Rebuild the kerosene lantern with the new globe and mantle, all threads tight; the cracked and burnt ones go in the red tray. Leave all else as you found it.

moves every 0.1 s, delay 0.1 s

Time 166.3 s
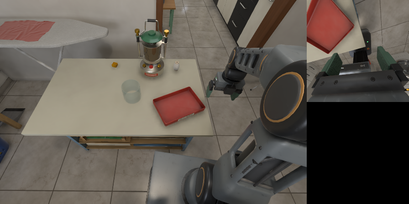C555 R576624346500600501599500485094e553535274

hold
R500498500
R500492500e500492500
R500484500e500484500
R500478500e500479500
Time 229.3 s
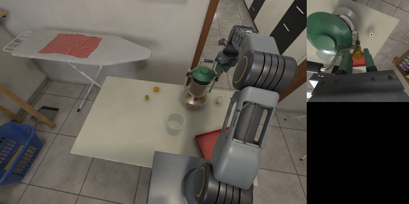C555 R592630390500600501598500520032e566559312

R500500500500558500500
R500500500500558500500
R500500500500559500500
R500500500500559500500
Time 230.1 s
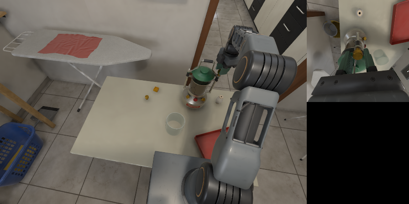C555 R592630390500600501506501400032e566559312

R500502500500558500500
R500502500500545500468
R500500500500524500500
R500500500
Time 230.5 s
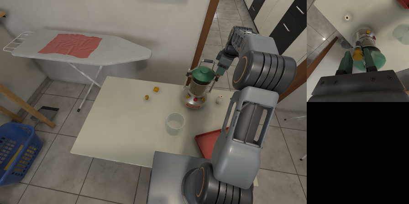C555 R592631390500600501440500420032e566559313

hold
hold
hold
R500500500500487500500
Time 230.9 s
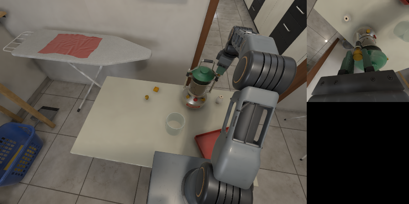C555 R592631390500600500438500422025e566559313

R500500500500464500500
R500500500500448500500
R500500500500443500500
R500500500500442500500
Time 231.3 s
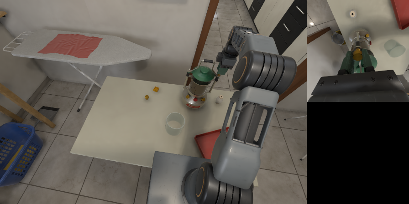C555 R592631390500600500487500401025e566559313

R500500500500441501500
R500500500500442501500
R500500500500441500500
R500500499500441500500
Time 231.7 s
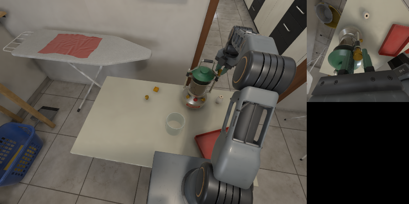C555 R592631390500600500565500424025e566559313

R500500499500441501500
R500500499500442501500
R500500499500442500500
R500500499500441500500
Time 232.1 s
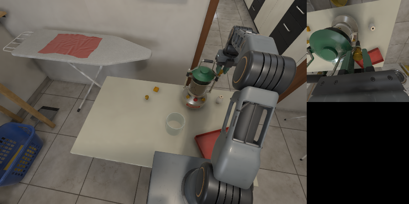C555 R592631390500600500600500500025e566559313

R500500499500441500500
R500500499500442500500
R500500499500442500500
R501500499500441500500
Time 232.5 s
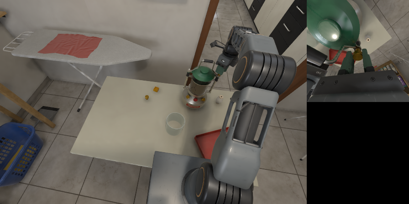C555 R591631390500600501566499575025e566559312

R501500499499441500500
R501500499499441500500
R501500499500441500500
R501499500500441500500
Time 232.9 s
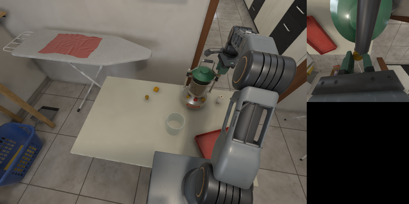C555 R591630390500600500487500599025e566559313

R501498500500442500500
R501497500500455500500
R500498500500477500500
hold
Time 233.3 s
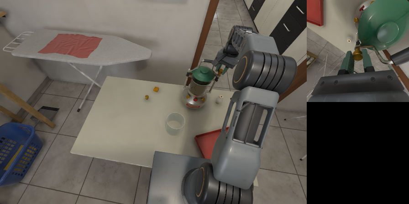C555 R592630390500600501425500566025e566559312

R500500500500499500500
hold
hold
R500490500
R502482499500501500500
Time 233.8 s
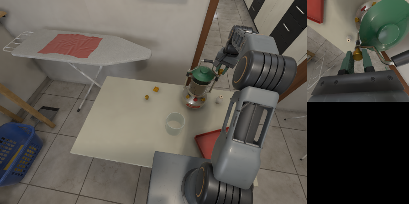C555 R592630390500600501424500564025e566559312

R508485496500505500500
R517498492500509500500
R529517487500512500500
R538532482500513500500
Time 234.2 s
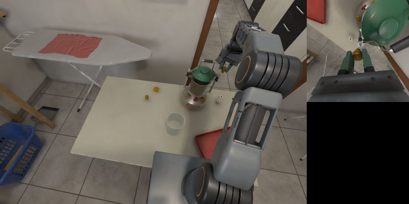C555 R595625389500600501428500569025e567558311

R542543480500513500500
R542547480500513500500
R539551481500512500500
R536553483500510499500
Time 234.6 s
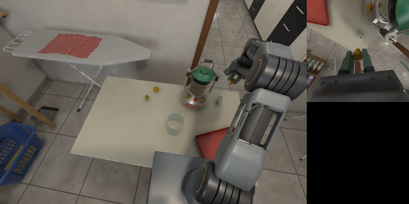C555 R612642381500600500443500582025e576561311

R533557485500510499500
R529558487500510499500
R522558489500509500500
R516557492500508500500
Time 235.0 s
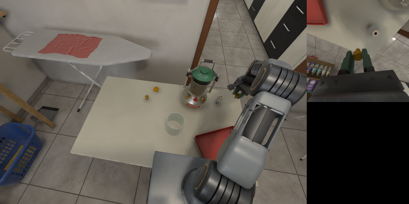C555 R626665374500600500456500590025e585573314

R508553496
R503546499500502499500
R500534500
R500522500
